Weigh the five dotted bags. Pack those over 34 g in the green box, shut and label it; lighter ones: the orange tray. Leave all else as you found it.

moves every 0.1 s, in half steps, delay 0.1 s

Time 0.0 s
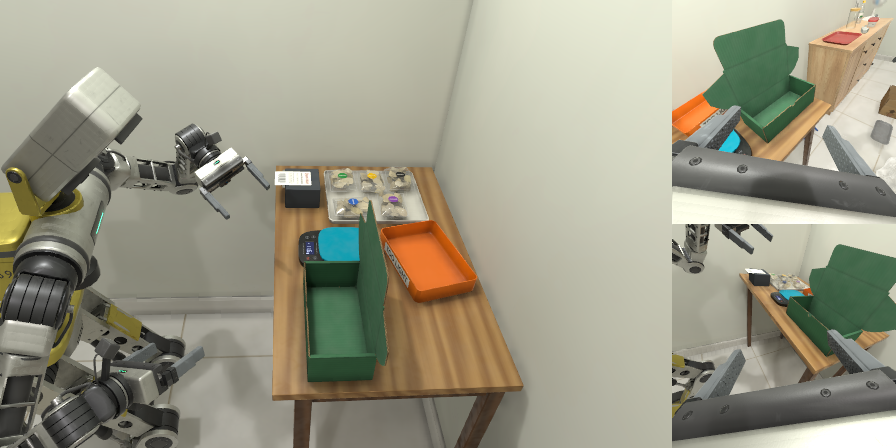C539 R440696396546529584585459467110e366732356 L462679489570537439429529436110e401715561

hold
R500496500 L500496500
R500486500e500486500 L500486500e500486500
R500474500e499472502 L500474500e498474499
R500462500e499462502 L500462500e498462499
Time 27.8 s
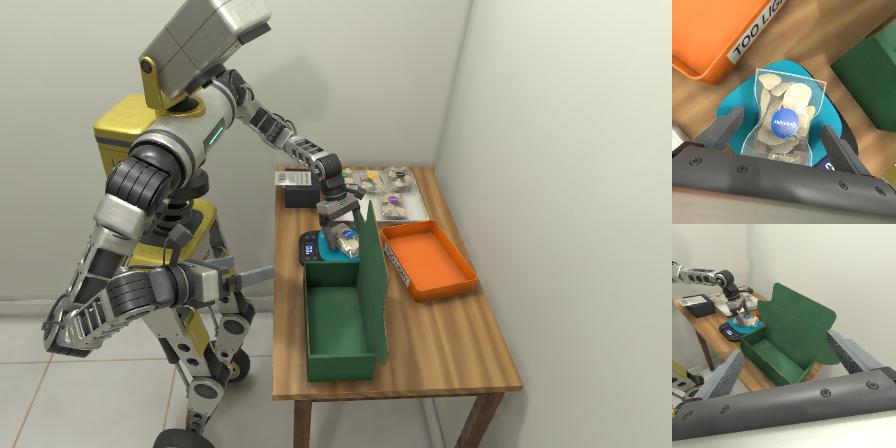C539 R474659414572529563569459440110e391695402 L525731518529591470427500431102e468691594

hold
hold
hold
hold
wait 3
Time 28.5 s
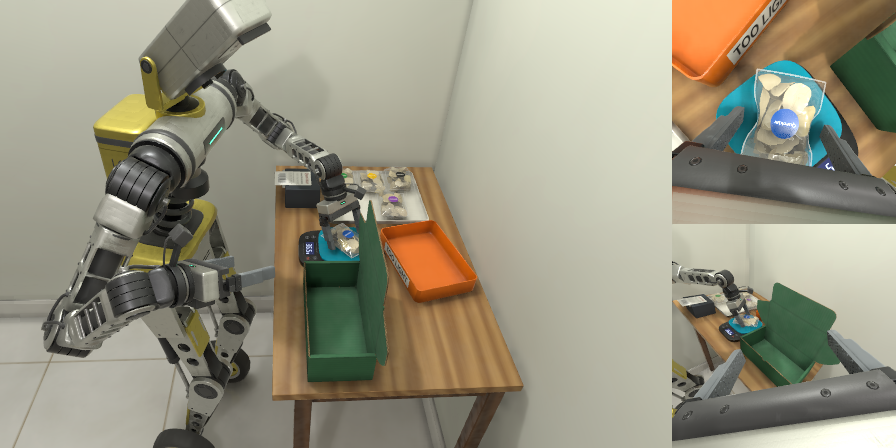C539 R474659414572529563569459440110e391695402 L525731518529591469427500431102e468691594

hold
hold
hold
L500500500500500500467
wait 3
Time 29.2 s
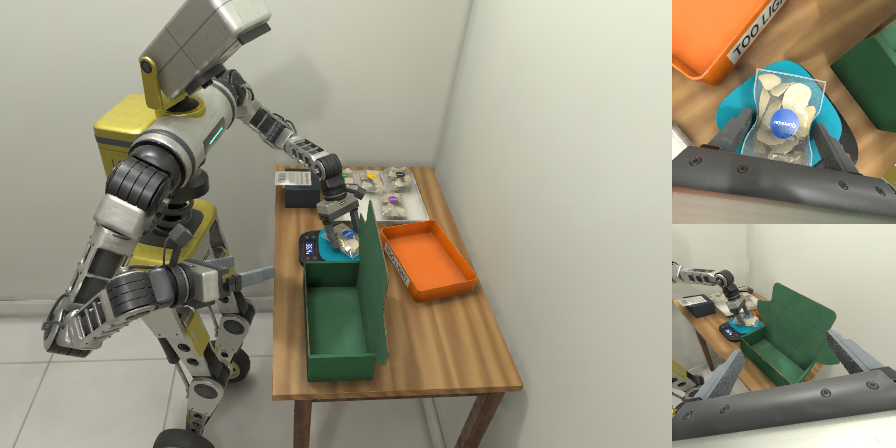C539 R474659414572529563569459440110e391695402 L525731518529591469427500431069e468691594

L500500500500500500490
L500500500500500500490
L500500500500500500494
hold
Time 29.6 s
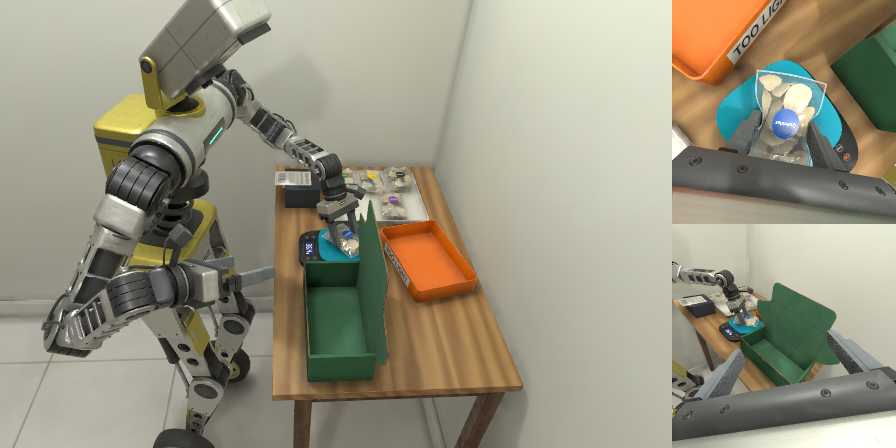C539 R474659414572529563569459440110e391695402 L525731518529591469427500431059e468691594

hold
hold
L500486500
L500454500
L490428500501502498500
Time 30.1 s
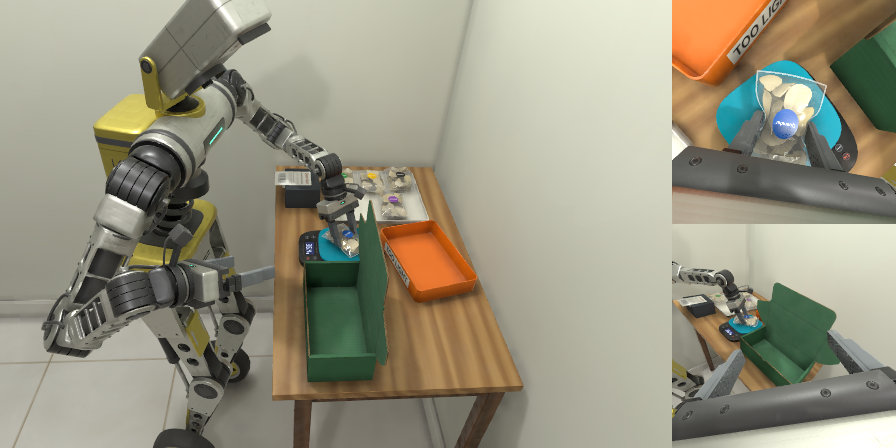C539 R474659414572529563569459440110e391695402 L525730518529591469427500431054e469691594

L470416497503506500500
L448418489506510502500
L431430476509514502500
L434444451506516499500
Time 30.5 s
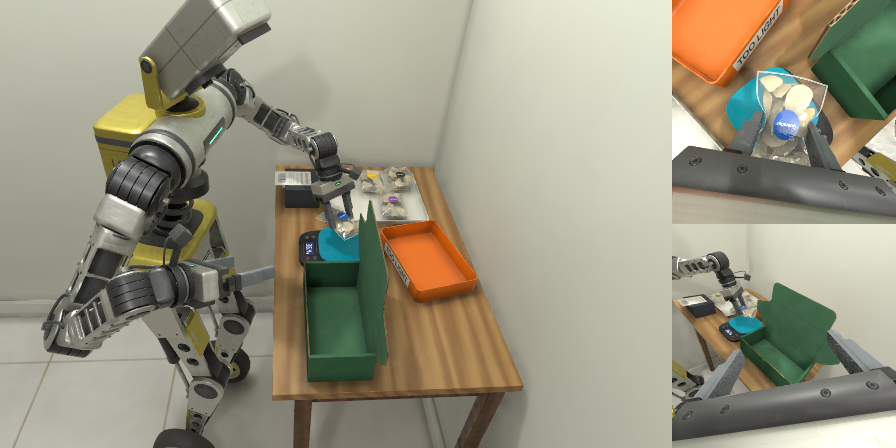C539 R474659414572529563569459440110e391695402 L518713517528591470425501434054e474688594

L458454422501516496500e559506434
L481464401498516493500e579488424
L497470393493514492500e578476421
L507474390493514492500e566476417
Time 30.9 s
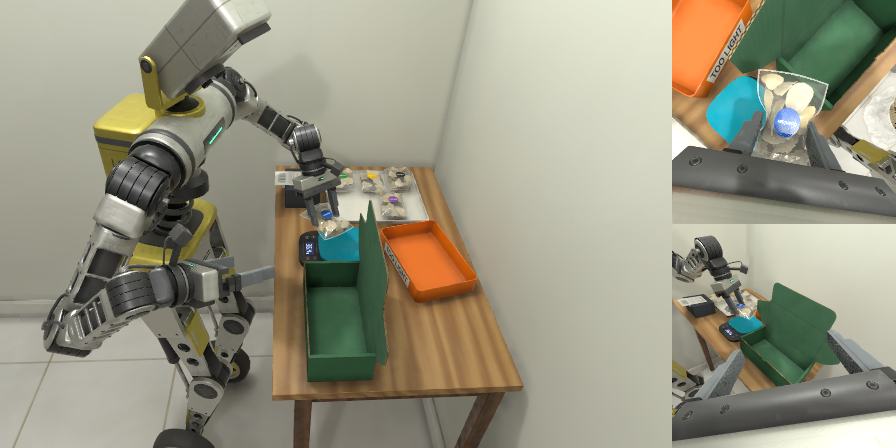C539 R474659414572529563569459440110e391695402 L508703501527591469417505444054e486687581

L509476390492516491500e548484411
L511478388493518490500
L509482390494520491500
L509482387494524491500
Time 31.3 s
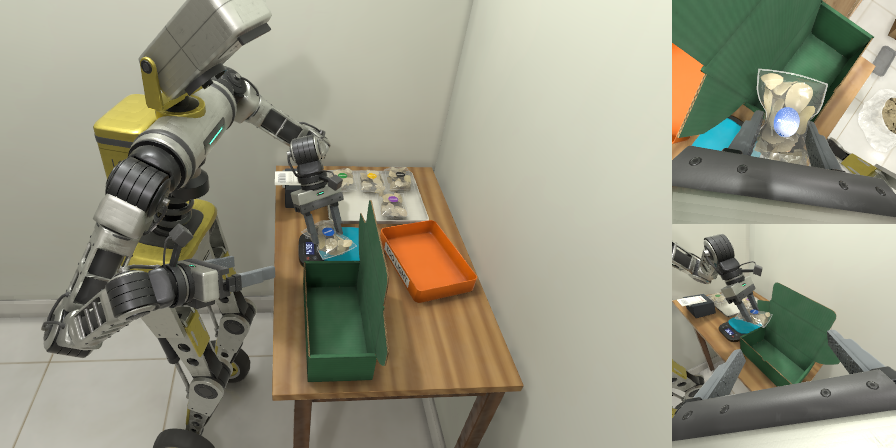C539 R474659414572529563569459440110e391695402 L510697477529587461412509453054e498684562

L508486389496528489500
L508492389496530489500
L509498390496534489500
L513514398498534489500
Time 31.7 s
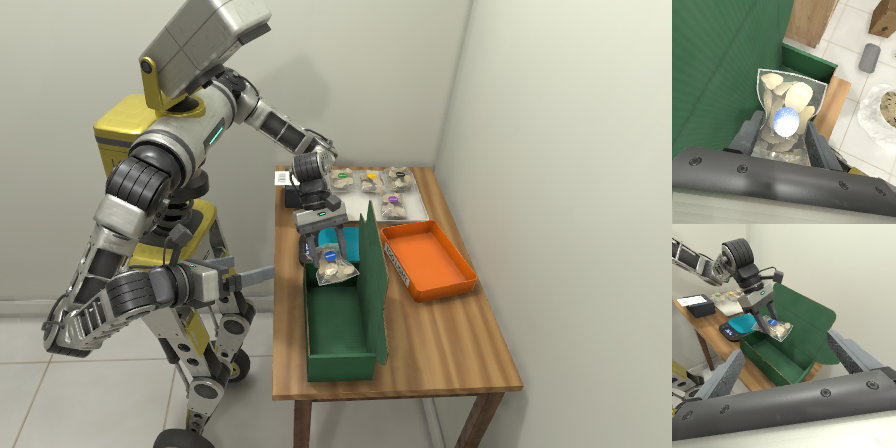C539 R474659414572529563569459440110e391695402 L512694453527584453405514471054e502679544

L519538417499528492500
L520554443498520493500
L517554473
L514540495
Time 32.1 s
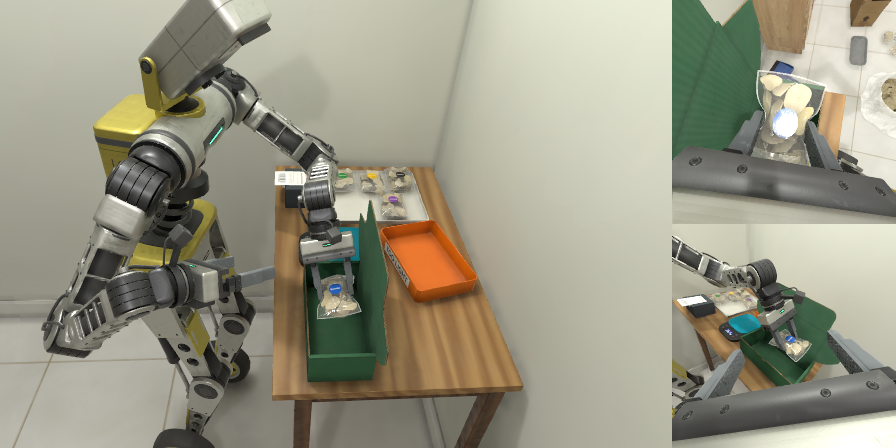C539 R474659414572529563569459440110e391695402 L515701435522583448403521492054e502677532

L508520503
hold
L499502502
hold
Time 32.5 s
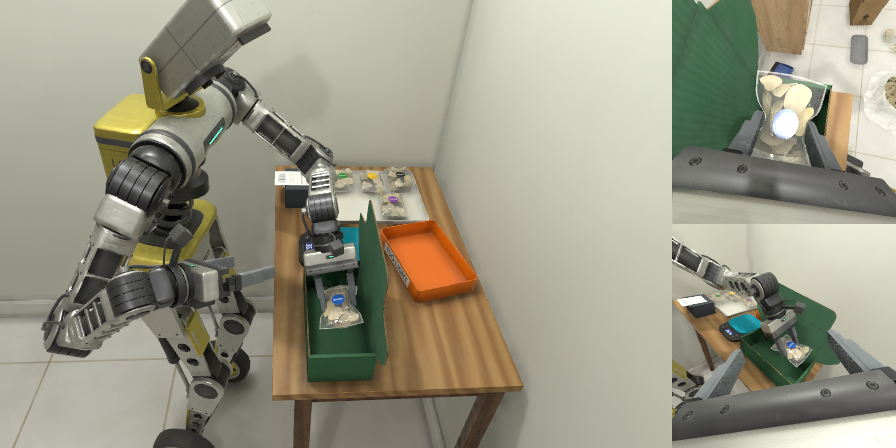C539 R474659414572529563569459440110e391695402 L517706434522582447403521492054e501678533

hold
hold
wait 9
L508526503500502500500
L514552508
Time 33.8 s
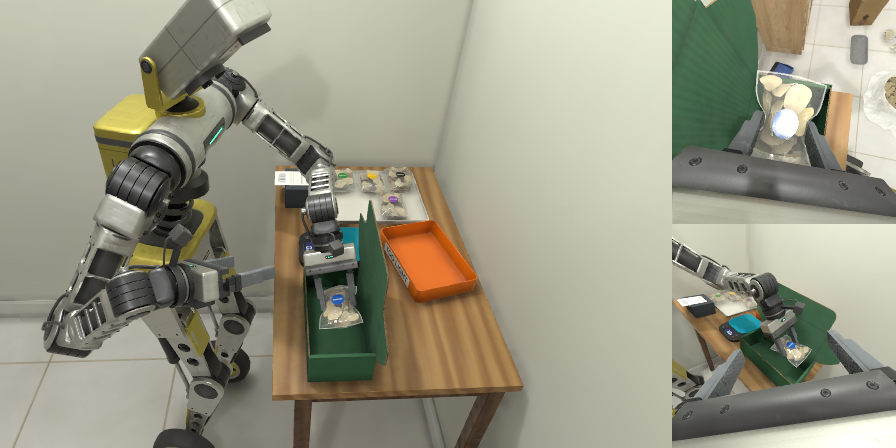C539 R474659414572529563569459440110e391695402 L517707434522582447403521492054e500679533

L512566507e482528511
L508568503
L504568501
L504566501
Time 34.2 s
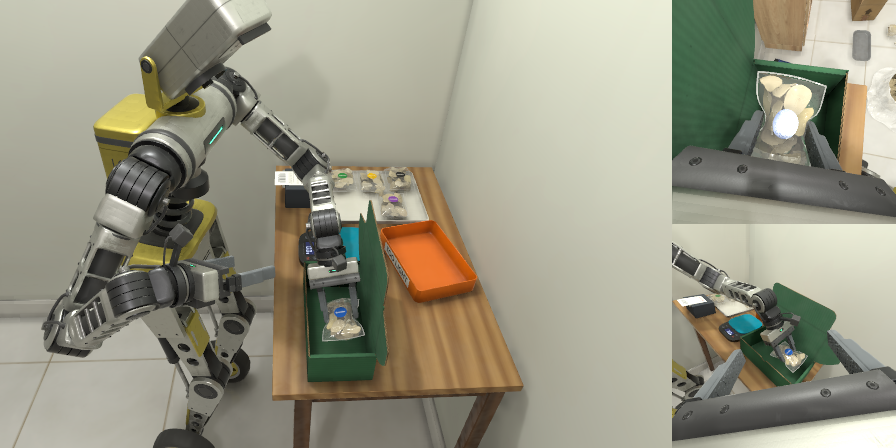C539 R474659414572529563569459440110e391695402 L519720435521582447402521493054e497684535

L502552501
L500536500
L500524500
L500516500
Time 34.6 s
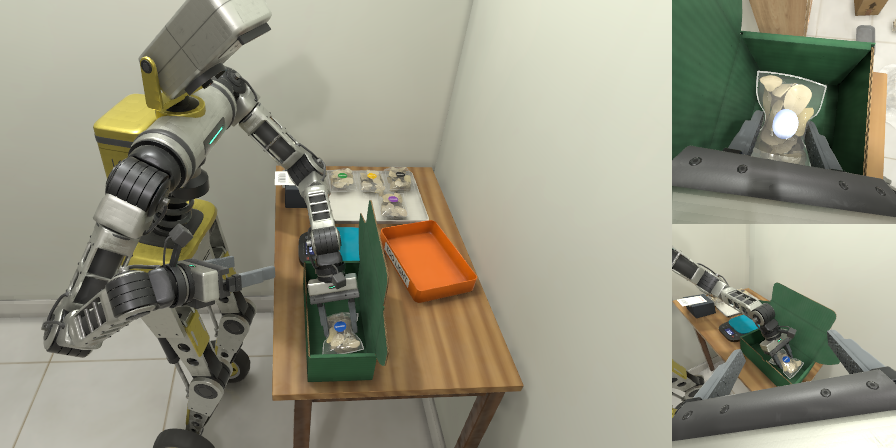C539 R474659414572529563569459440110e391695402 L520731435522582447403521493054e494687535

L500514500
L498514499500500500521
hold
L500502500
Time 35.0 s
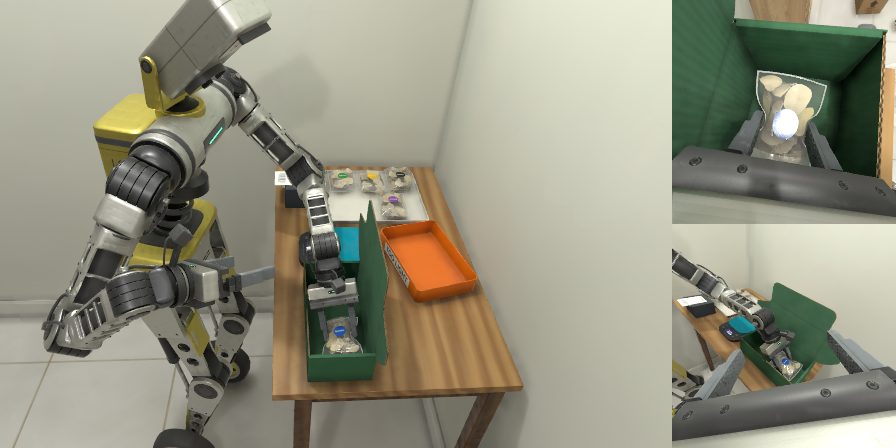C539 R474659414572529563569459440110e391695402 L520735435522582447403521493059e493688535

hold
hold
hold
hold
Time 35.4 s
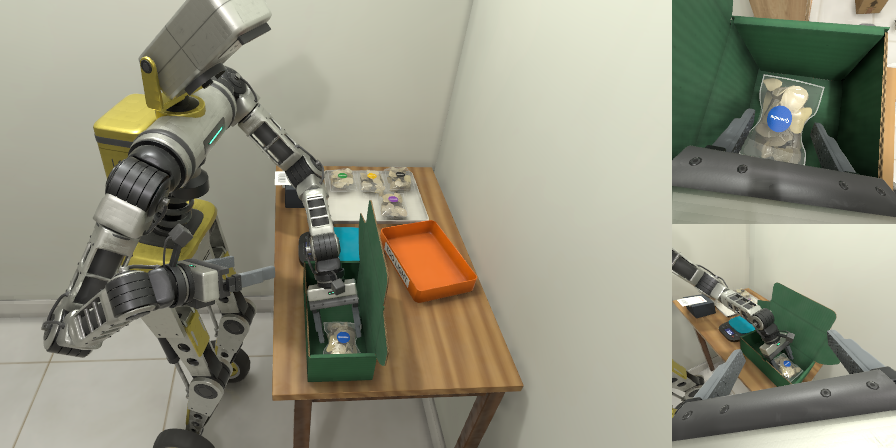C539 R474659414572529563569459440110e391695402 L520735435522582447403521493075e493688535

hold
hold
hold
L500494500
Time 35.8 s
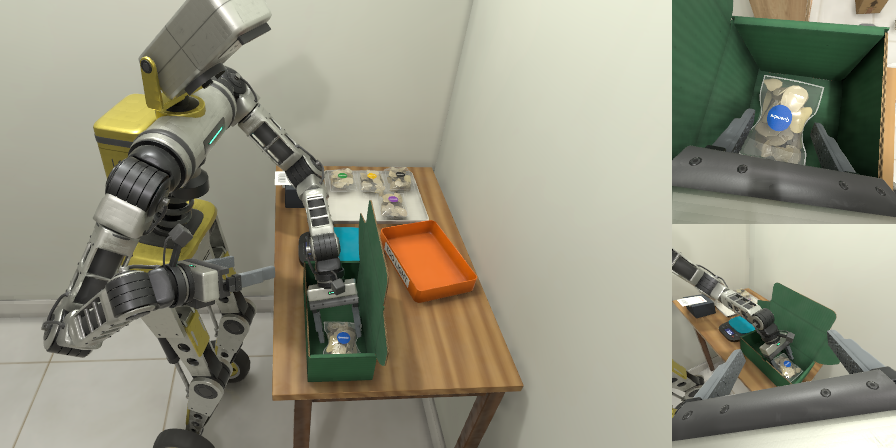C539 R474659414572529563569459440110e391695402 L520735435522582447403521493075e493688535

L500462500
L497428500
L493404500
L490396500
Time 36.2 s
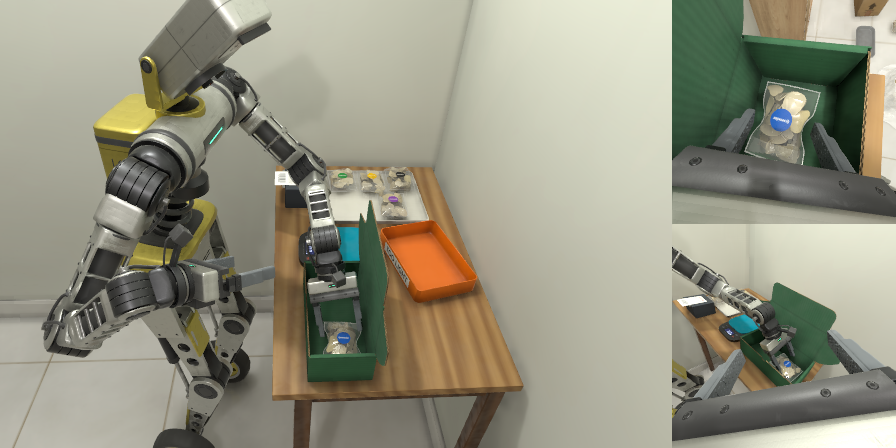C539 R474659414572529563569459440110e391695402 L519727435522582447403521493075e496686535

L485396504
L480400510499500502500
L480412537499498504500
L483426567499494504500
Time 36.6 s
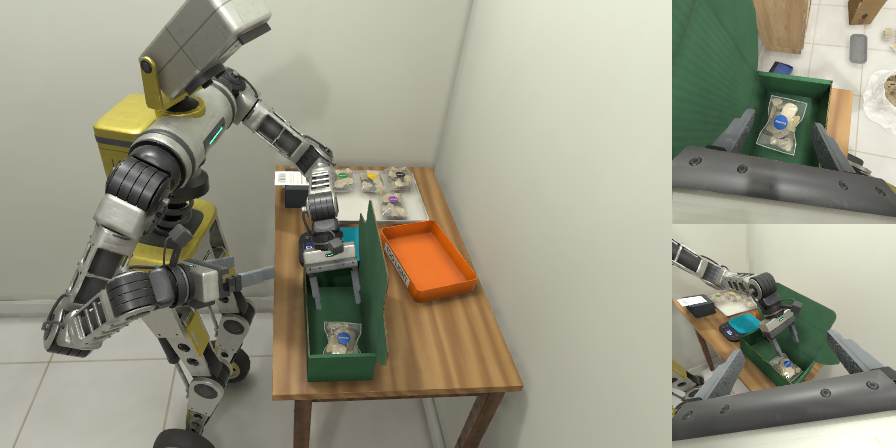C539 R474659414572529563569459440110e391695402 L516704436521582447402521493075e501678535

L489440586499492504500e510498560
L494452595501492506500
L499460599500492507500
L499464602500492507500
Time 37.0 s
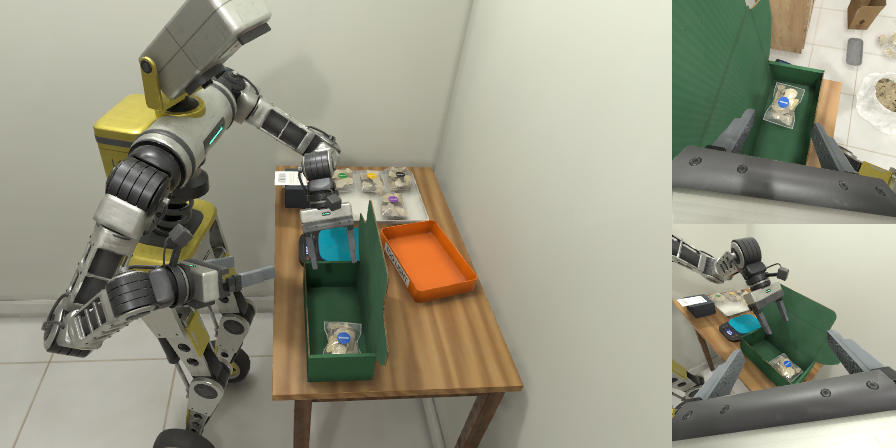C539 R474659414572529563569459440110e391695402 L513690454521582447402518488075e504677547

L503470604500492507500
L505474604500492507500
L513478604499494504500
L519484606499494504500
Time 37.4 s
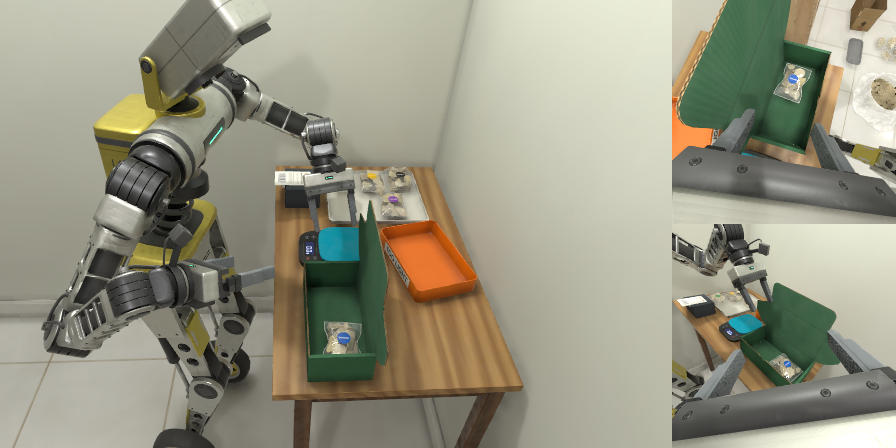C539 R474659414572529563569459440110e391695402 L514683476521583448403513482075e503675566

L524492605499496504500
L532500601498498503500e449492596
L542510598
L550518594499500502500
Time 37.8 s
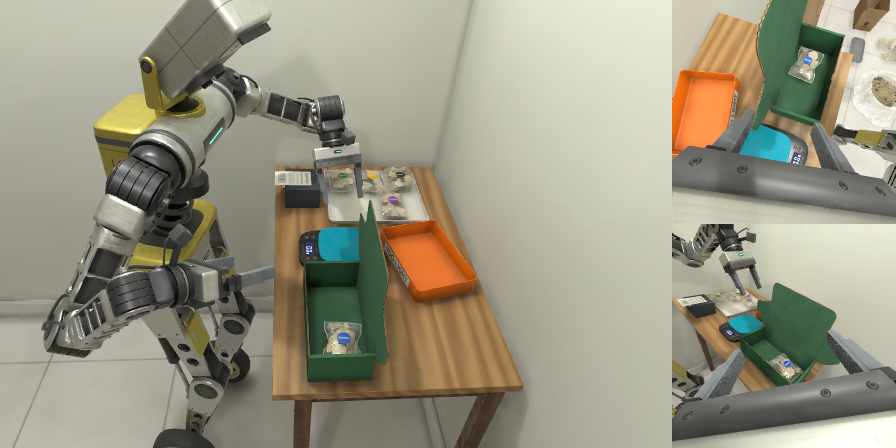C539 R474659414572529563569459440110e391695402 L519680499520582447403510479075e494672588

L553524589497500500500
L553530589
L552534588499500502500
L552534588
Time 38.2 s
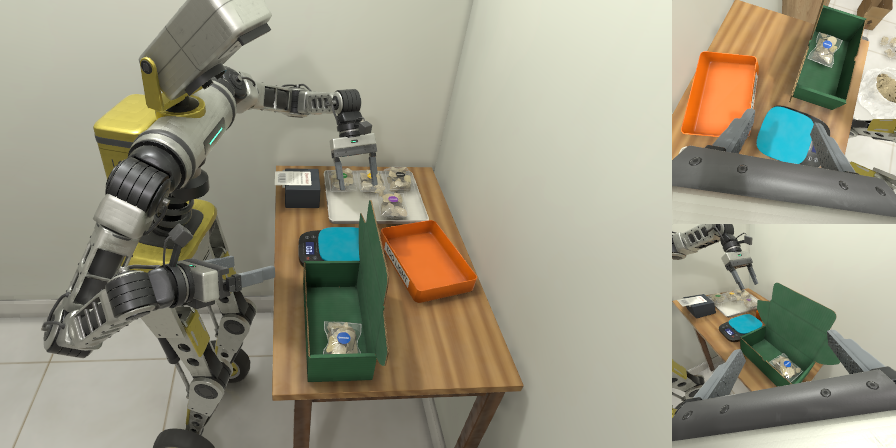C539 R474659414572529563569459440110e391695402 L530685519520582446403509479075e482669604

L552536588500498503500
L549538589500498503500
L549538589500498503500
L549538589499496504515
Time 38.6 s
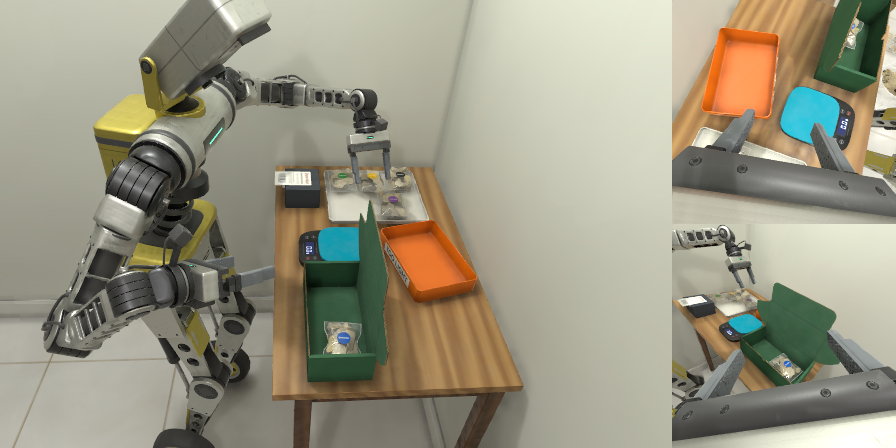C539 R474659414572529563569459440110e391695402 L541693539518582445403507478075e475665610

L547540587501496506500
L547542587502496504500
L547544585502496504500
L545548583502496504500
